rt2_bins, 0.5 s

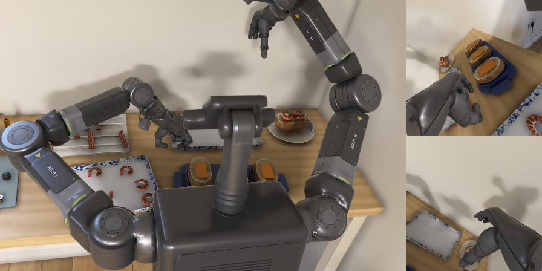R 560 -201 1227, 0 0 -100, 100 0 0, 96, tips 15 -12 123, 21 106 124, 4 106 125, -13 107 122, -28 104 102. L 441 48 942, 5 -1 -100, 8 100 0, 15, tips 17 -25 106, 17 -66 107, 6 -43 74, -10 -40 66, -21 -39 59. Base. Camera -430 213 1732, 74 -22 -63, -19 -98 11

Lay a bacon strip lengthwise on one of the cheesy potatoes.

0 128 128 128 128 128 128 0 128 128 128 128 128 128 128 128 128 128 128 128 128 128 128 187 196 126 127 119 135 220 129 127 128 128 125 128 128 128 130 128 128 130 128 128 129 128 128 128
